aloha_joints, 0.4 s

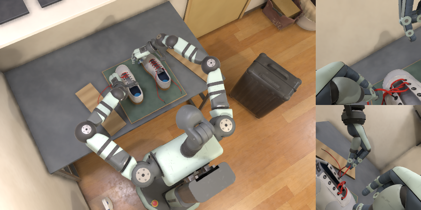R joints 103 27 72 60 31 -46 -103, 622 -67 933, 3 30 -95, 24 92 30, 9, tips 12 24 105, 13 54 106, 5 36 63, -8 34 56. L joints 105 30 75 103 51 34 -9, 596 54 895, 23 -33 -91, -97 -16 -19, 0, tips 12 -38 105, 14 -46 106, 5 -37 56, -8 -35 50. Torso joints 639. Base. Camera -30 280 2260, 27 -23 -94, -51 -86 6
[1.828, 0.517, 1.301, 1.792, 0.886, 0.592, -0.162, 0.00, 0.012, -0.038, 0.105, 0.014, -0.046, 0.106, 0.005, -0.037, 0.056, -0.008, -0.035, 0.050, 1.791, 0.473, 1.265, 1.048, 0.537, -0.804, -1.791, 0.11, 0.012, 0.024, 0.105, 0.013, 0.054, 0.106, 0.005, 0.036, 0.063, -0.008, 0.034, 0.056, 0.639, 0.000, 0.000, 0.000]

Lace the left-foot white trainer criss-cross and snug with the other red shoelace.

[1.808, 0.519, 1.322, 1.792, 0.896, 0.605, -0.170, 0.00, 0.013, -0.047, 0.102, 0.015, -0.037, 0.103, 0.005, -0.037, 0.055, -0.008, -0.035, 0.050, 1.791, 0.473, 1.265, 1.048, 0.537, -0.804, -1.791, 0.11, 0.012, 0.024, 0.105, 0.013, 0.054, 0.106, 0.005, 0.036, 0.062, -0.008, 0.034, 0.055, 0.639, 0.000, 0.000, 0.000]
